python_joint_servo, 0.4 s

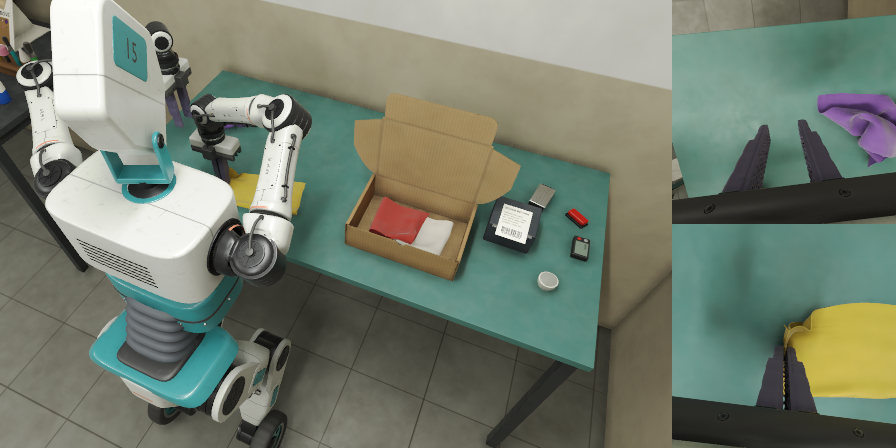R joints 112 -11 -115 79 -61 68 -104, 399 112 24, 0 0 -100, 7 -100 0, 3. L joints 109 51 -99 90 102 -96 -47, 494 296 128, 0 0 -100, 100 7 0, 39. Torso joints 258. Base. Camera -360 -579 1018, 58 25 -77, 40 -91 1
right.servo_j([1.953, -0.197, -2.001, 1.379, -1.072, 1.182, -1.819])
right.gripper.move(0.003)
left.servo_j([1.911, 0.883, -1.727, 1.571, 1.786, -1.679, -0.814])
left.gripper.move(0.039)
torso.move(0.258)
base.move(0.000, 0.000, 0.000)

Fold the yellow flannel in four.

right.servo_j([1.941, -0.151, -1.993, 1.423, -1.086, 1.124, -1.816])
right.gripper.move(0.018)
